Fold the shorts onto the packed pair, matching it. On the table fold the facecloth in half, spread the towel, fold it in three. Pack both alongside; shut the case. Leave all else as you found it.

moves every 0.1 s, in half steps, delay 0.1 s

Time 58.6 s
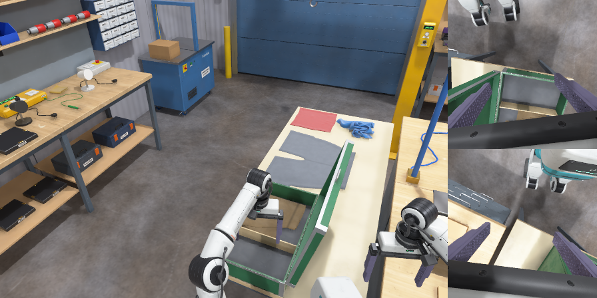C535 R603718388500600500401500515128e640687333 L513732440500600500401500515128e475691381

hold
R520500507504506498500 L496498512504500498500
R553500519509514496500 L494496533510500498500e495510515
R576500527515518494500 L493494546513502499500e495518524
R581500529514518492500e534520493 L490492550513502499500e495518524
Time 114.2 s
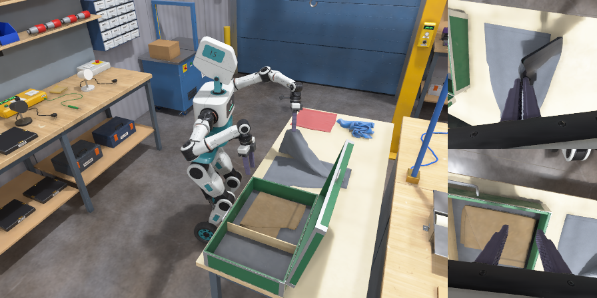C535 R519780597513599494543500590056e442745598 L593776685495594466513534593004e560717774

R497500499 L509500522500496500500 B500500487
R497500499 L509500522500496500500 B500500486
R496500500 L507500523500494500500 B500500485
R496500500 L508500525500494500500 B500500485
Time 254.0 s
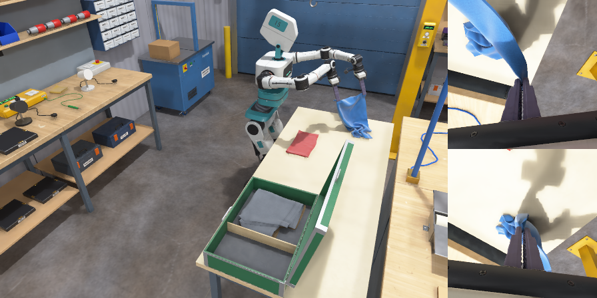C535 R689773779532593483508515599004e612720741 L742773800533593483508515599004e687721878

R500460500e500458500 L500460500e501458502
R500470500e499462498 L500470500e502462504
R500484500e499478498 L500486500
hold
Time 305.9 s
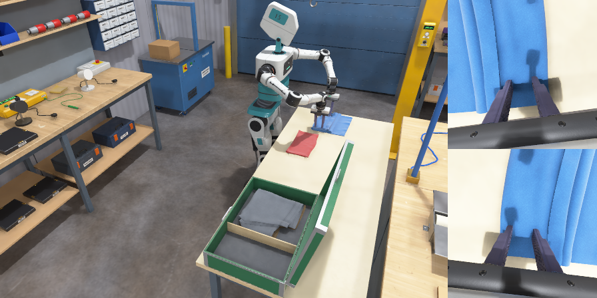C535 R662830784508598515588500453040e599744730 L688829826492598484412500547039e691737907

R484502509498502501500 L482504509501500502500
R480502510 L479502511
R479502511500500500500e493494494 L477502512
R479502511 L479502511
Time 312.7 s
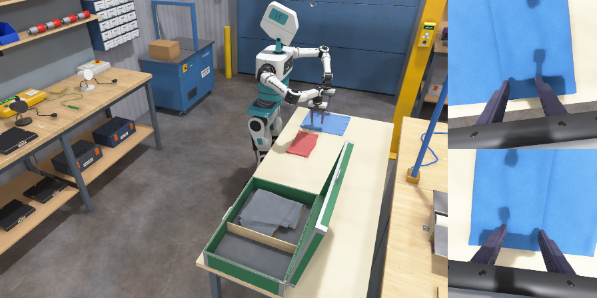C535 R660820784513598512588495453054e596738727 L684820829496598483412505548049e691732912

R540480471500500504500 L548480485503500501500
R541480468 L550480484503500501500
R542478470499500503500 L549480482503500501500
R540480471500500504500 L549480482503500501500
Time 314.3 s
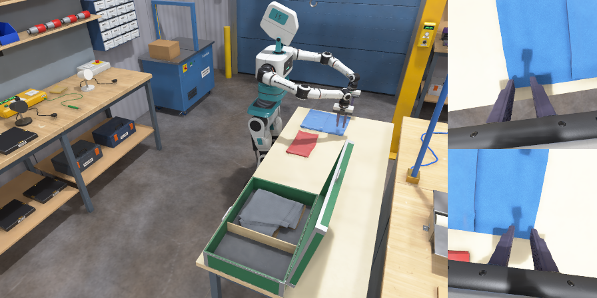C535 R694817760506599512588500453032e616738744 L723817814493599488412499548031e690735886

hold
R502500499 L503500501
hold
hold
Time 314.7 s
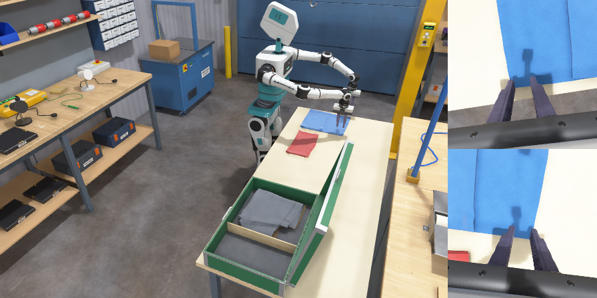C535 R694817760507599512588500453032e616738744 L723817814493599488412500548031e690735886

hold
R503518497 L505518496
R508534492 L510534494500498500500
R510542492 L514542492
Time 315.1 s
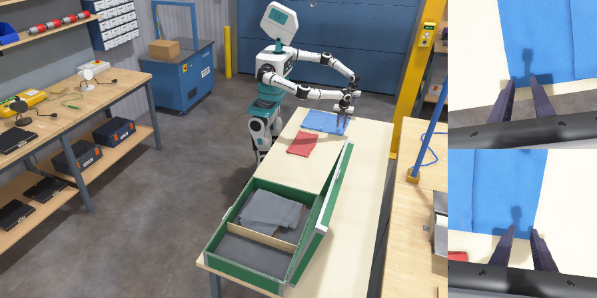C535 R695819760507599512588500453032e616739744 L724820814493599488412500548031e690736885

R510540492500502500500 L514540492
R507540495 L507536495
R503536497 L502534499
R500522500 L500522500
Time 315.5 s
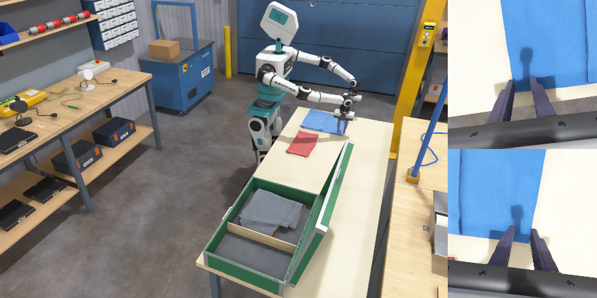C535 R696828758506599512588500452032e619743749 L726828812493599488412499547031e688741879

hold
R500500500 L500498500501500497497
L500498500500500500509
L500500500500500500500
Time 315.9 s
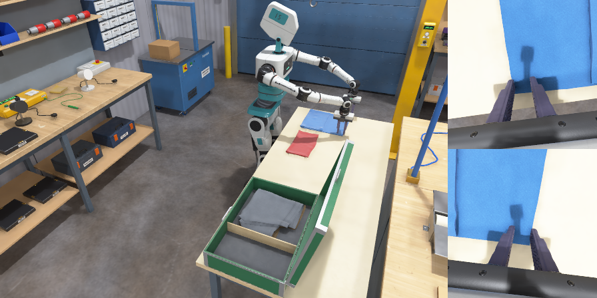C535 R696830758507599512588500452032e619745750 L726830812494599488412500547031e687742879

hold
hold
R500500500500500500497
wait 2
R500502500500500500496 L500502500
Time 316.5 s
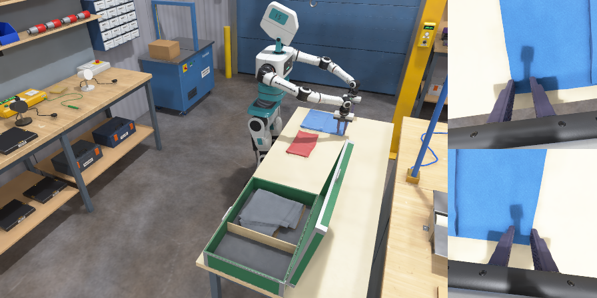C535 R696830758507599512588500452032e619745750 L726830812494599488412500547030e687742879

R500504500 L500504500
R501506502500500500503 L500508500
R501508502 L499510498
R501510502 L499510498
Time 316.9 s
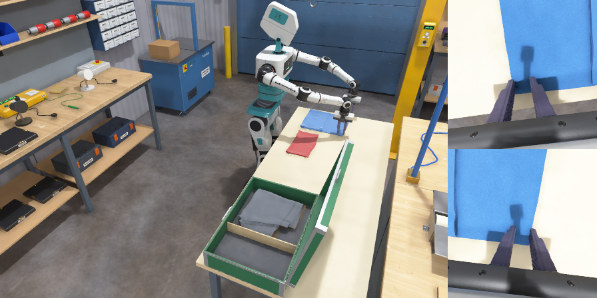C535 R696831758507599512588500452028e619745750 L726831812494599488412500547030e687743879

R501512502 L499512498
hold
L499510498
hold
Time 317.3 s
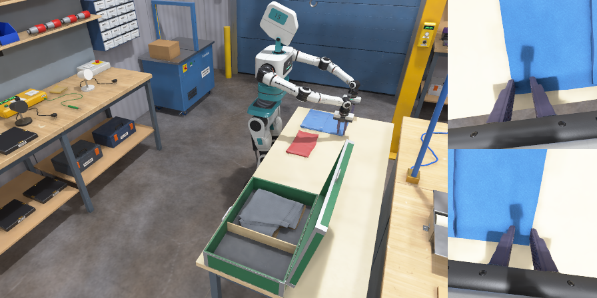C535 R696831758507599512588500452031e619746751 L726831812494599488412500547031e687743878

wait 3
R499510503500500500493 L499510498500500500493
R497510503 L497510499
R495510504503500501490 L496510502498500501490
R493510505 L494510502
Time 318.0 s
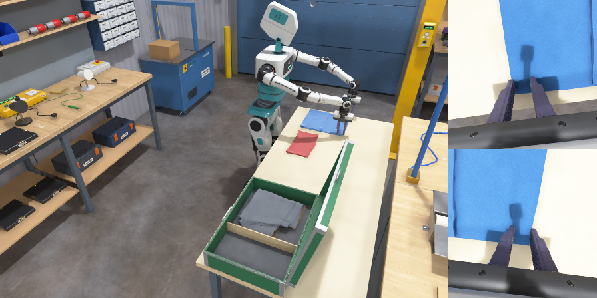C535 R696831759507599511588499452031e619745750 L726831812494599488412500547030e687743878

R493510505500500500490 L493510503
R494510502500500500500 L494510502501500502494
R494510502501500502494 L493510503501500502490
R493510503
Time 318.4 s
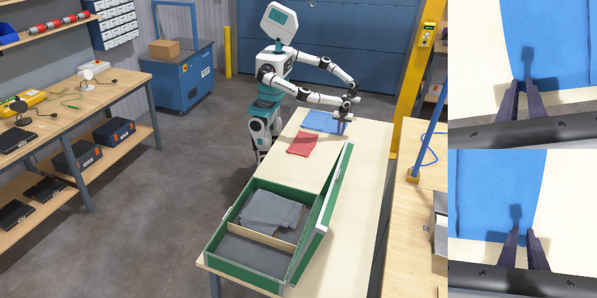C535 R695831759507599512588499452011e618745749 L725831813493599488412500547011e687743880

R493510503501500502494 L494510502500500500494
R493510503500500500494 L493510503500500500494
R494510502 L493512505
R494510502 L493510505
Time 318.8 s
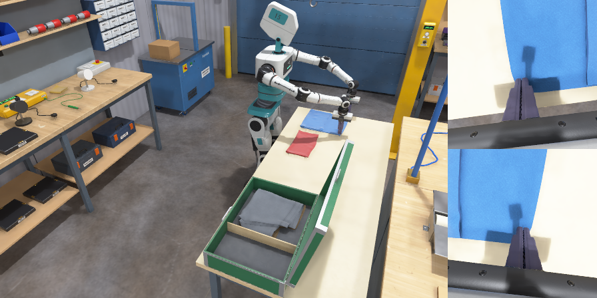C535 R695831760507599511588499452001e617745748 L724831813494599487412501547001e688743881

R492510501 L493510505
R492510501 L493510505
R492510501 L493510505
hold
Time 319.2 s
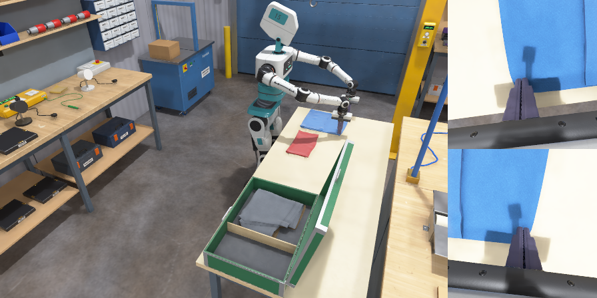C535 R694831760508599511588499452001e617745747 L723831813494599487412501547001e688742883

hold
hold
R497494499503500503500 L497494503503500503500
R499478498504500505540 L500480504504500505540
R502476495502500504540 L504478500502500504540
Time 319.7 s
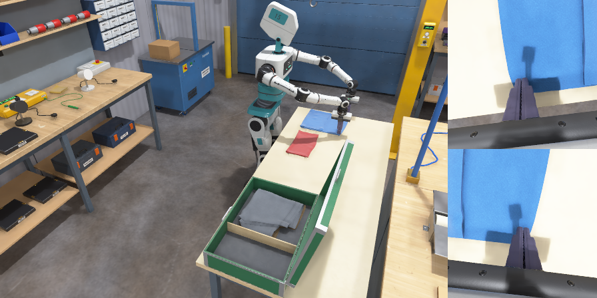C535 R693830760507599512588500453000e616745746 L723830814494599488412500547000e688742883

R501484497501498502540 L504486500500500500540
R501494497500500500540 L502494499500500500540
R502498499500500500540 L500498500500500500531
R500500500500500500524
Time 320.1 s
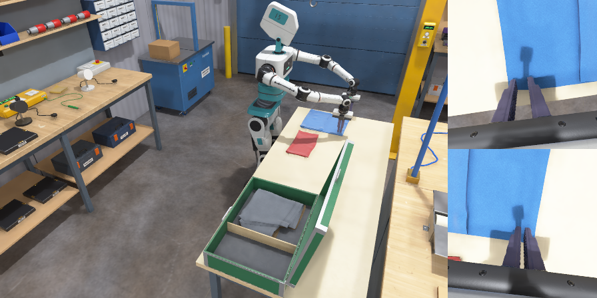C535 R694827760505599513588501453017e617743747 L724827814493599489412499547033e689740882

hold
hold
hold
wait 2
R502514499499500498500 L503512497
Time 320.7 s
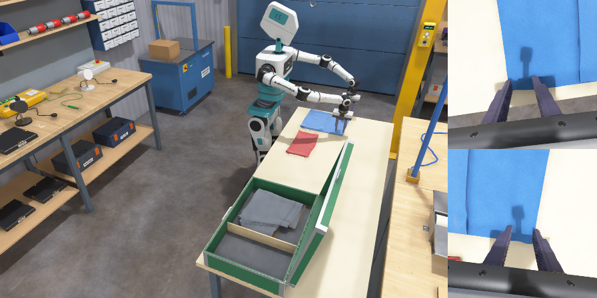C535 R694827760505599513588501453041e617743747 L723827814493599489412499547042e689740882

R504526498497500499500 L504522494499500498500
R502520499497500499500 L502518495
hold
R500500500
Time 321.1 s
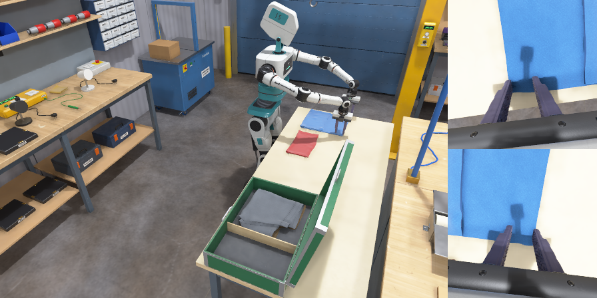C535 R694830759506599512588500453041e617745748 L724830813493599488412500547042e688742881

L497500499
hold
hold
R500502500 L500502500
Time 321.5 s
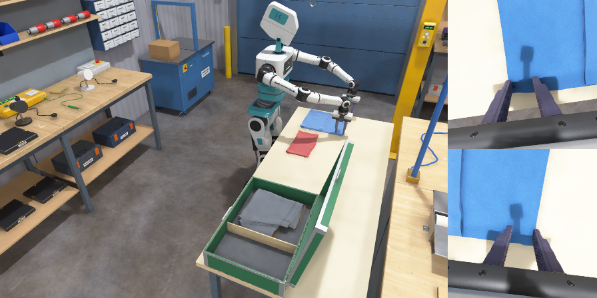C535 R694830759506599512588500453041e617745748 L724830813493599488412500547042e688742881

R500506500 L500504500
R501508502 L499508498
R501508502 L499508498
R501510502
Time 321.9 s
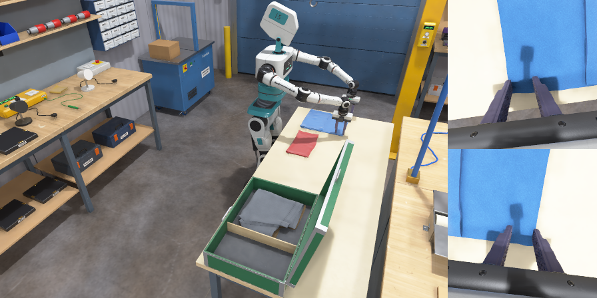C535 R694831759506599512588500453041e617745748 L724831813493599488412500547042e688743880

L500508500
hold
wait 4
R501508502502500499492 L499508498498500501492
hold
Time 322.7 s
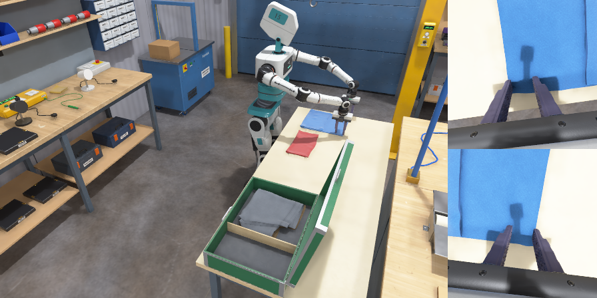C535 R694831759506599512588500453041e618745748 L724831813494599488412500547042e688743880

hold
R501508502500500500500
R500508500500500500503
R500510500 L500506500
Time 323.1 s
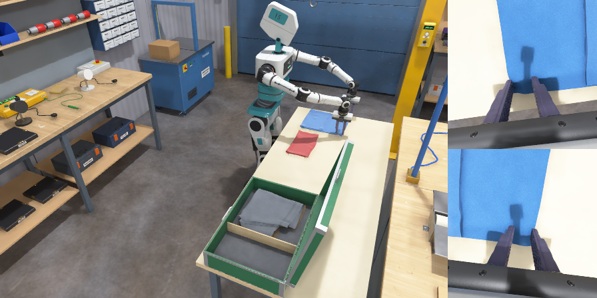C535 R694831760507599512588500453034e618745748 L724831813493599488412500547034e688743880

R500510500500500500496 L500508500500500500496
hold
hold
R498510501500500500491
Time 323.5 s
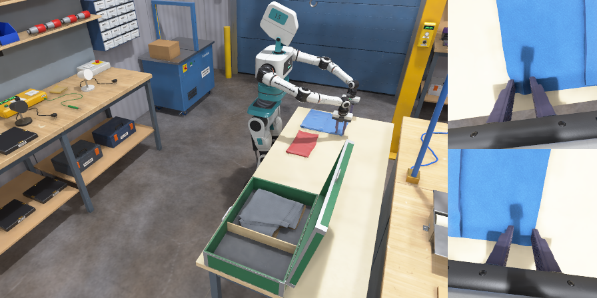C535 R695831760507599512588500453036e618745748 L724831813493599488412500547030e688743880

hold
R500510500500500500503
R500510500500500500497 L502508499500500500494
hold
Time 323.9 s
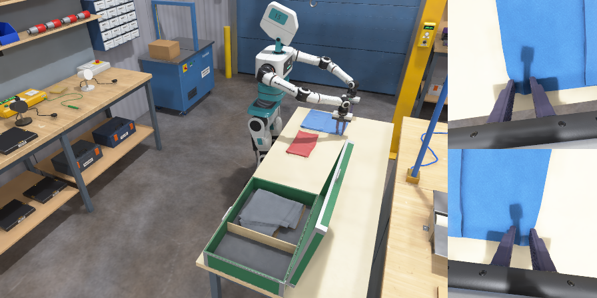C535 R694831760507599512588500453028e618745748 L724831813493599488412500547030e688743880

hold
hold
hold
hold
R499510498501500502494 L500510500500500500495
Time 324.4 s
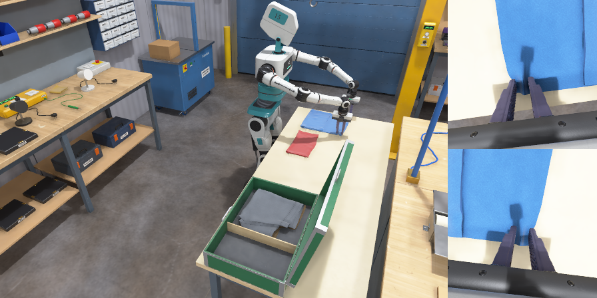C535 R694831760507599512588500453025e617745748 L724831813493599488412500547025e688743880

hold
R500510500500500500500 L500508500
hold
R499512498500500500495 L500508500500500500494
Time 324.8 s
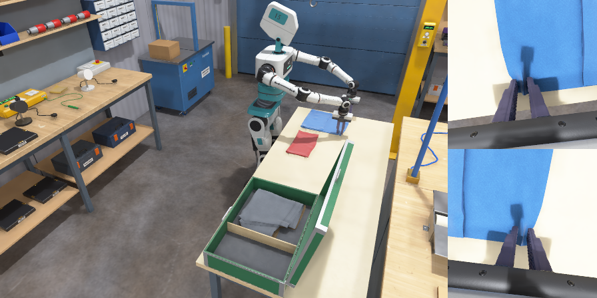C535 R694831760506599512588500453019e618745748 L724831813493599488412500547020e688743880

hold
R499510498
hold
R499510498500500500495 L501510502500500500495
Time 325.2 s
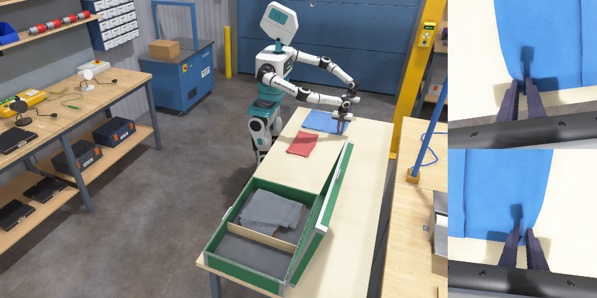C535 R694831760506599512588500453014e618745748 L724831813494599488412500547014e688743880

hold
L503508501
R500512500
R499512498500500500495 L502508499500500500495
R499510498500500500495 L500510500500500500495
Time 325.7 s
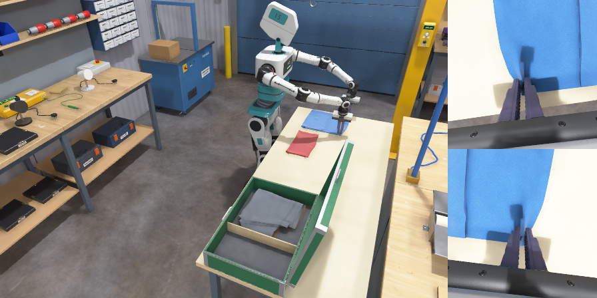C535 R694831760507599512588500453010e618745748 L724831813493599488412500547009e688743880

hold
L501508502
hold
R499512498500500500490
hold
R499510498
L500510500
hold
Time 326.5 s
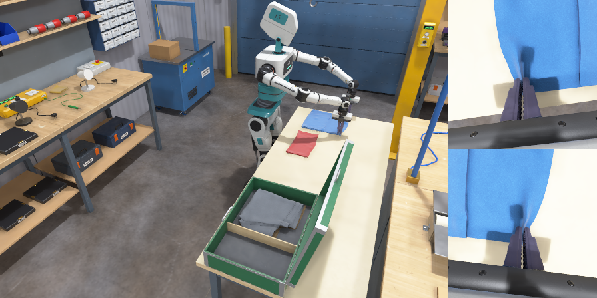C535 R694831760507599512588500452004e617745748 L724831813494599488412500548005e688743881

hold
hold
L501508502
R499512498
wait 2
R496498502 L497496503
R494486502 L493482505
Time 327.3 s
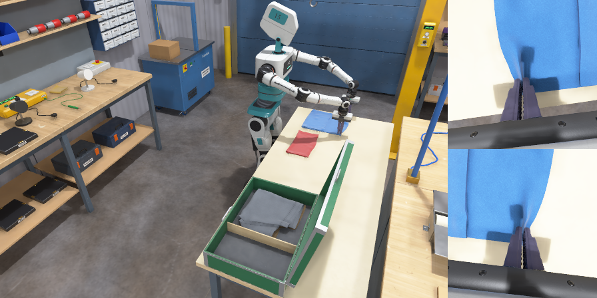C535 R694831760507599512588500452004e617745748 L724831813494599488412500548005e688743881

R493474503 L492474506
R491468504 L490468506
R492468506 L490470506501498502500
R492470506 L490470506
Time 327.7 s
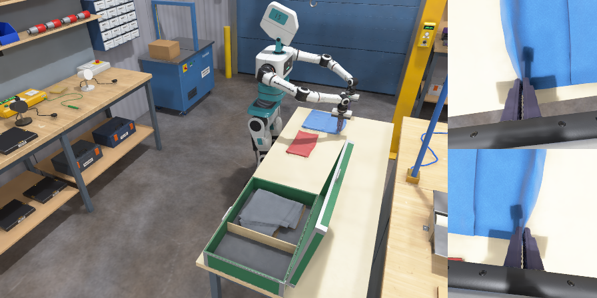C535 R693825761507599512588500452004e615743744 L722825814494599488412500547005e689740885

R488472507498498501500 L486474508499500498500
R482476509497498499500 L484476509498500496500
R483478511498500496500 L482478509497500497500
R482478509498500496500 L482478509
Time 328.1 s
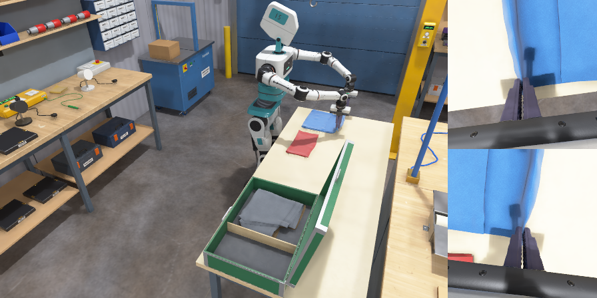C535 R690819762508599510588498453004e613739741 L719819816495599487412502547005e691736890

R482478509498500496500 L482478509498500496500
R482478509498500496500 L482478509498500496500
R482478509498500496500 L480478510498500496500
R481478512 L480478510498500496500
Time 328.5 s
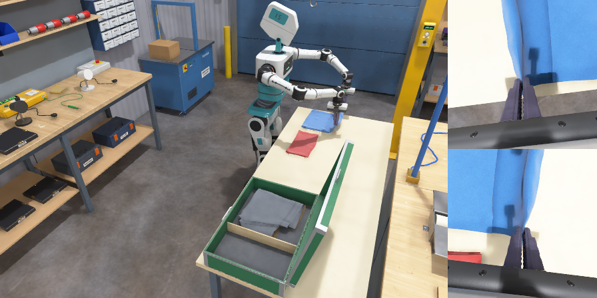C535 R686814765511599509588494453004e608736736 L715814818498599485412505547005e692732897

R477484514498500496500 L477482514498500496500
R471488514 L474486515498500496500
R469488515498498496500 L470488517497500497500
R470488517498498496500 L470490517497500497500
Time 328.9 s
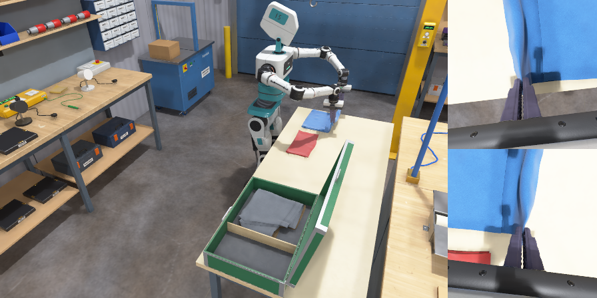C535 R680811768514599508588492453004e604734732 L709810821501599484412509547005e692730903

R470490517498500496500 L470490517498500496500
R470490517498500496500 L469488515498500496500
R472488516498500496500 L469488515498500496500
R470490517497500497500 L470490517498500496500
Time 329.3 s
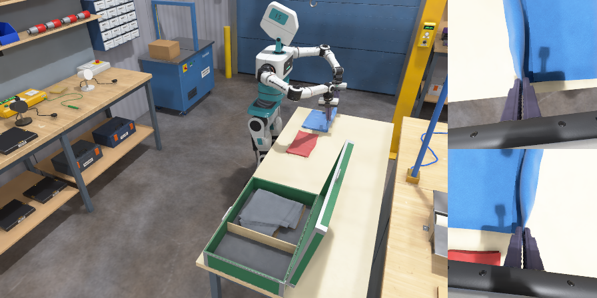C535 R674808771517598507588488453004e599733729 L703808825504598482412512547005e691728910

R472498516 L472498516
R472506516 L471506514
R471510514 L471512514
R473510513 L474512515
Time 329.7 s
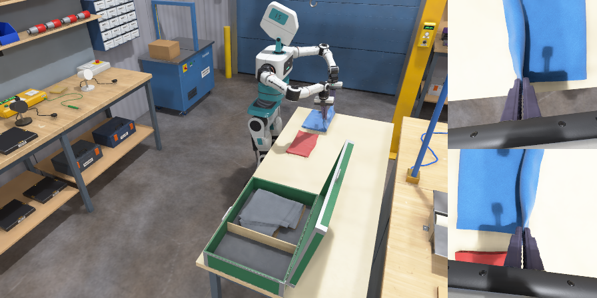C535 R668808775518598505587487453004e596732727 L696808828506598481412514546005e691727914

R474510515 L474510515
R472510516 L473508513e498496512
R471510514 L471510514
R471512514 L471510514
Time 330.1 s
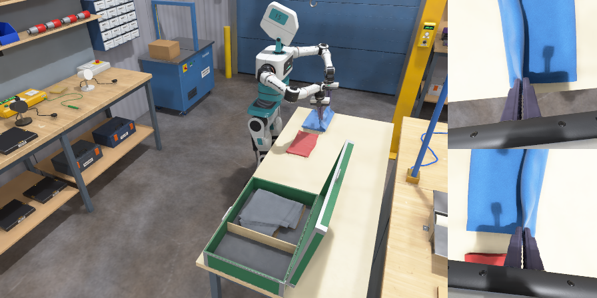C535 R662810778518598505587487453004e594733726 L690810831506598481412514546005e690728917

R473516513 L474516515501500502500
R475522513503500501500e496504500 L476522514502500504500
R477524512503500503500 L475526513502500504500
R477524512502500504500 L475526513502500504500
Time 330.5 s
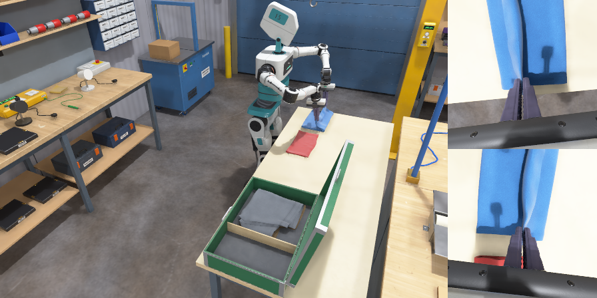C535 R656814781517598506587488453004e592735725 L685814834504598482412512546005e690729919

R475526513502500506500 L475526513502500504500
R476526514 L477524512502500506500
R479528511502498506500 L479528511502500506500
R482532509502498506500 L480532510504500505500
